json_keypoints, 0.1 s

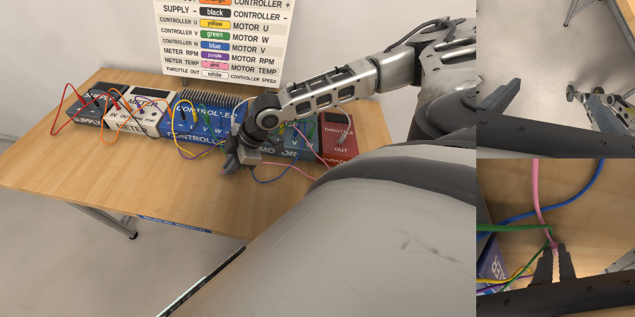R 350 -204 22, 19 41 -89, -91 42 0, 10. L 294 429 215, 20 -3 -98, -15 -99 0, 110. Base. Head -38 54. Camera 98 -44 484, 46 -36 -81, -61 -79 0
{"right": {"points": [327.5, -252.7, 129.0, 363.7, -210.4, 21.6, 336.0, -197.6, 21.7]}, "left": {"points": [270.3, 432.6, 333.1, 284.2, 364.5, 215.6, 303.3, 493.0, 215.2]}, "base": [0.0, 0.0, 0.000], "head": [-0.658, 0.950]}

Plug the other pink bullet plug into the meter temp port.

{"right": {"points": [328.6, -252.1, 139.5, 359.0, -208.1, 31.7, 340.8, -199.9, 31.7]}}
